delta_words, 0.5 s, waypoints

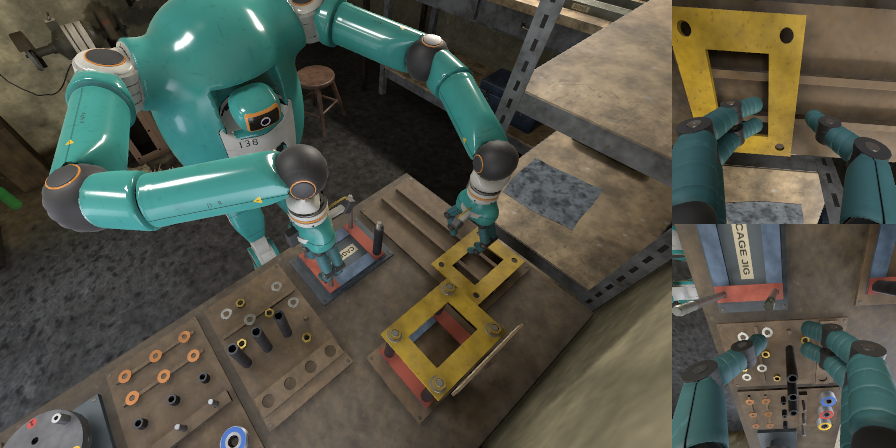R -57 534 312, 2 100 0, 61 -1 -79, 33, tips 0 -25 145, 12 25 147, -12 24 146. L 273 646 432, 2 100 -4, -62 4 78, 42, tips 0 30 146, 12 -29 147, -12 -29 146. Base. Camera 705, -4 80 60, 100 5 0

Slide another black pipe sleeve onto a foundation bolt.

R left 82 down 35 near 77 tipleft 1 open 1t500500500i500500500m500500501 L right 0 open 1t500500500i500500500m500500500
